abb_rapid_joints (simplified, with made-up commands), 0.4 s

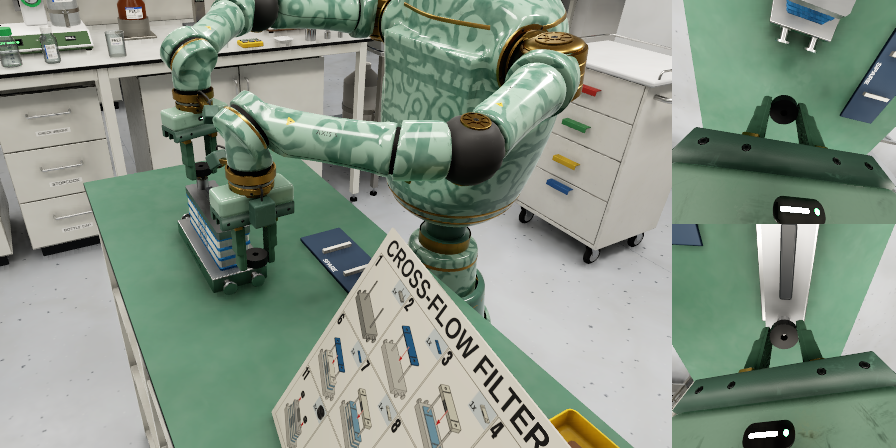R joints 102 10 -103 62 -108 99 -85, 570 -66 146, 0 1 -100, 97 26 0, 34. L joints 86 29 -78 71 118 -115 -10, 576 206 117, 0 0 -100, -100 -2 0, 34. Torso joints 373. Base. Camera 819 850 591, -44 -74 -52, -87 49 3
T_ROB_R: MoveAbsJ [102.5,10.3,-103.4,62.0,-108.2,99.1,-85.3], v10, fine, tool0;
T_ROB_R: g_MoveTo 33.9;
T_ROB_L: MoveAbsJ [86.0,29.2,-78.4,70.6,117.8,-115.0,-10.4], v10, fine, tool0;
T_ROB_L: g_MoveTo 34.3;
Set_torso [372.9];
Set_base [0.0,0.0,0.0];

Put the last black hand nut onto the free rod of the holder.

T_ROB_R: MoveAbsJ [100.3,10.8,-99.9,62.0,-112.1,101.5,-29.8], v40, fine, tool0;
T_ROB_R: g_MoveTo 23.7;
T_ROB_L: MoveAbsJ [95.0,30.1,-86.6,73.4,126.5,-114.6,33.1], v150, fine, tool0;
T_ROB_L: g_MoveTo 23.7;
Set_base [0.1,0.1,0.0];
